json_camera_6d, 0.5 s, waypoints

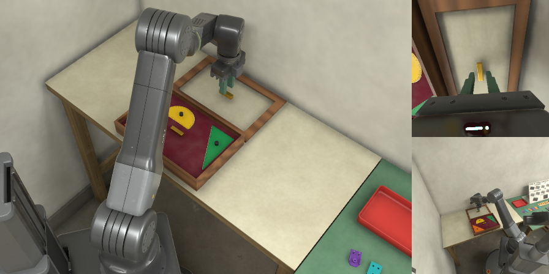R 65 -156 1505, -1 62 79, 64 -60 48, 26. Base. Camera 1148, 0 -61 -79
{"arm": {"position": [0.065, -0.156, 1.505], "rotation": [-0.766, -0.511, 0.391, 0.643, -0.600, 0.475], "gripper": 0.026}, "base": [0.000, 0.000, 0.000]}

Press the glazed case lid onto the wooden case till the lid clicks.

{"arm": {"position": [0.065, -0.144, 1.521], "rotation": [-0.766, -0.511, 0.390, 0.642, -0.601, 0.476], "gripper": 0.026}, "base": [0.000, 0.000, 0.000]}
